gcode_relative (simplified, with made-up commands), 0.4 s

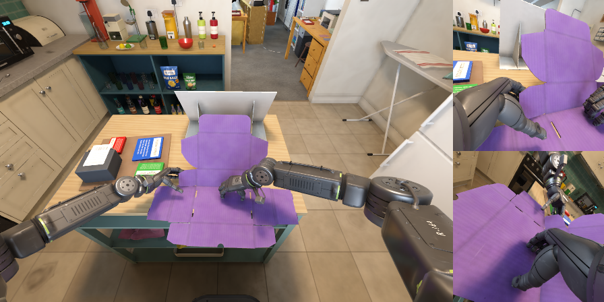R 467 -23 875, 1 1 -100, 19 98 1, 60, tips 13 3 104, 18 76 105, 3 75 105, -10 76 102, -23 77 91. L 518 173 902, -1 -79 -62, -100 2 -1, 66, tips 13 0 106, 18 -78 105, 4 -78 105, -11 -77 102, -22 -74 92. Base. Head 0 47. Camera 130 1 1492, 68 0 -73, 0 -100 0

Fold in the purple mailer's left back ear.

T1 G91 G1 X-0.1 Y0.4 Z0.1 A0.0 B0.0 C0.0 S57.4
T1 M100 (thumb) -0.1 4.1 0.6
T1 M100 (index) 0.0 -2.0 0.0
T1 M100 (middle) 1.4 -4.6 -0.3
T2 G91 G1 X-37.2 Y-29.6 Z13.7 A-0.1 B0.1 C0.5 S64.0
T2 M100 (thumb) 0.2 -3.7 -0.6
T2 M100 (index) 0.0 -3.1 0.0
T2 M100 (ring) 0.0 0.9 0.2
